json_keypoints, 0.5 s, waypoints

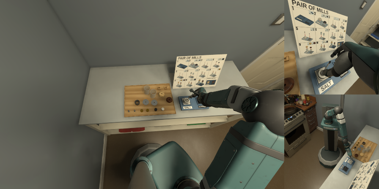R 496 391 164, -8 33 -94, 97 25 0, 36, tips 15 12 124, 15 82 126, 7 43 74. Base. Head 62 62. Camera -30 230 885, 22 42 -88, 88 -47 0
{"arm": {"points": [505.9, 350.4, 276.4, 468.8, 383.7, 163.7, 522.7, 397.4, 163.8], "thumb": [14.8, 11.9, 124.5], "index": [15.0, 81.5, 125.6], "middle": [6.7, 43.5, 73.6]}, "base": [0.0, 0.0, 0.000], "head": [1.083, 1.081]}

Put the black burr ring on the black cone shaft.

{"arm": {"points": [423.5, 398.1, 278.1, 381.5, 424.7, 165.4, 432.6, 447.3, 165.6], "thumb": [15.0, 11.7, 124.5], "index": [15.0, 82.4, 125.6], "middle": [6.7, 43.3, 73.3]}, "base": [0.0, 0.0, 0.001]}
